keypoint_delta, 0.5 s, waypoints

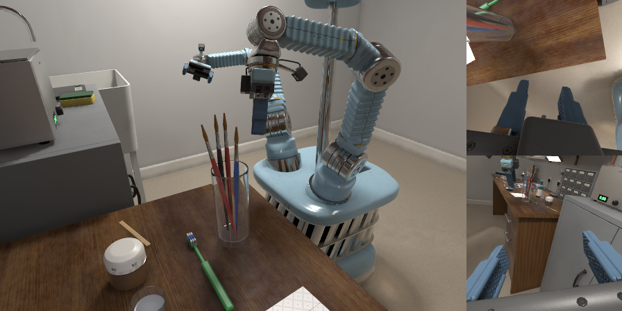R -156 230 1251, 2 7 -100, -93 -37 -5, 94. L 44 241 636, -11 91 -41, 0 41 91, 40. Camera 391, -2 43 90, 100 5 0

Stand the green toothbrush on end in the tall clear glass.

R500500500 L445536513558494477519490486
